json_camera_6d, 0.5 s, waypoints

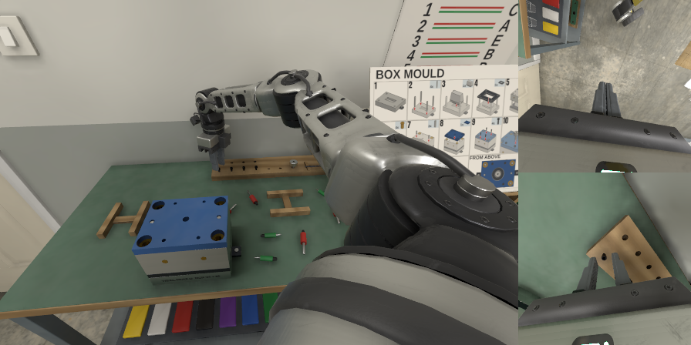R -135 -28 701, 0 80 59, 41 -54 73, 26. L -392 253 34, -1 80 60, 16 59 -79, 0. Base. Head -54 36. Camera 445, 0 -80 -59
{"right": {"position": [-0.135, -0.028, 0.701], "rotation": [-0.913, -0.244, 0.327, 0.408, -0.543, 0.734], "gripper": 0.026}, "left": {"position": [-0.392, 0.253, 0.034], "rotation": [0.986, -0.094, 0.135, 0.165, 0.591, -0.789], "gripper": 0.000}, "base": [0.000, 0.000, 0.000], "head": [-0.942, 0.636]}

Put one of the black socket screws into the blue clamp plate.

{"right": {"position": [-0.137, -0.020, 0.707], "rotation": [-0.916, -0.239, 0.321, 0.400, -0.545, 0.737], "gripper": 0.000}, "left": {"position": [-0.392, 0.253, 0.033], "rotation": [0.986, -0.094, 0.135, 0.165, 0.592, -0.789], "gripper": 0.005}, "base": [0.000, 0.000, 0.000], "head": [-0.932, 0.636]}
